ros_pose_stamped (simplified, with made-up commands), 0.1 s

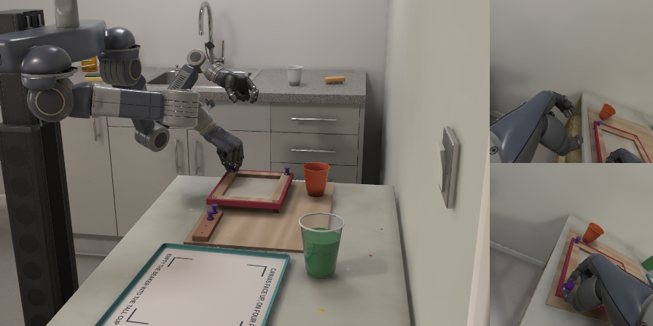R 422 202 57, 5 15 -99, 99 -15 2, 5, tips 16 33 124, 16 61 125, 7 45 63, -11 43 56, -22 42 51. L 423 391 228, 35 -75 -56, -91 -42 -1, 42, tips 15 -18 124, 24 -75 126, 6 -75 125, -10 -40 66, -21 -39 59. Base. Camera 806 -1499 646, -19 93 -31, 98 19 -2
right_pose: {position: {x: 0.4223, y: 0.2018, z: 0.0572}, orientation: {x: -0.756, y: -0.650, z: -0.067, w: 0.041}}
right_gripper: {position: 0.0046}
right_thumb: {thumb_x: 0.0160, thumb_y: 0.0331, thumb_z: 0.1238}
right_index: {index_x: 0.0158, index_y: 0.0608, index_z: 0.1254}
right_middle: {middle_x: 0.0069, middle_y: 0.0446, middle_z: 0.0630}
right_ring: {ring_x: -0.0106, ring_y: 0.0434, ring_z: 0.0560}
right_little: {little_x: -0.0220, little_y: 0.0422, little_z: 0.0513}
left_pose: {position: {x: 0.4228, y: 0.3914, z: 0.2278}, orientation: {x: 0.743, y: -0.476, z: 0.399, w: 0.250}}
left_gripper: {position: 0.0418}
left_thumb: {thumb_x: 0.0150, thumb_y: -0.0184, thumb_z: 0.1240}
left_index: {index_x: 0.0238, index_y: -0.0753, index_z: 0.1256}
left_middle: {middle_x: 0.0059, middle_y: -0.0752, middle_z: 0.1251}
left_ring: {ring_x: -0.0100, ring_y: -0.0403, ring_z: 0.0660}
left_little: {little_x: -0.0211, little_y: -0.0390, little_z: 0.0594}
base: {forward: 0.0000, left: 0.0000, turn_left: 0.000}

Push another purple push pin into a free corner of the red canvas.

right_pose: {position: {x: 0.4221, y: 0.2020, z: 0.0635}, orientation: {x: -0.756, y: -0.650, z: -0.068, w: 0.041}}
right_gripper: {position: 0.0177}
right_thumb: {thumb_x: 0.0150, thumb_y: 0.0233, thumb_z: 0.1238}
right_index: {index_x: 0.0148, index_y: 0.0688, index_z: 0.1254}
right_middle: {middle_x: 0.0064, middle_y: 0.0426, middle_z: 0.0687}
right_ring: {ring_x: -0.0105, ring_y: 0.0417, ring_z: 0.0612}
right_little: {little_x: -0.0216, little_y: 0.0401, little_z: 0.0544}
left_pose: {position: {x: 0.4223, y: 0.3912, z: 0.2281}, orientation: {x: 0.743, y: -0.476, z: 0.399, w: 0.250}}
left_thumb: {thumb_x: 0.0150, thumb_y: -0.0179, thumb_z: 0.1240}
left_index: {index_x: 0.0239, index_y: -0.0754, index_z: 0.1257}
left_middle: {middle_x: 0.0059, middle_y: -0.0757, middle_z: 0.1252}
left_little: {little_x: -0.0212, little_y: -0.0391, little_z: 0.0589}
base: {forward: -0.0002, left: -0.0001, turn_left: 0.000}
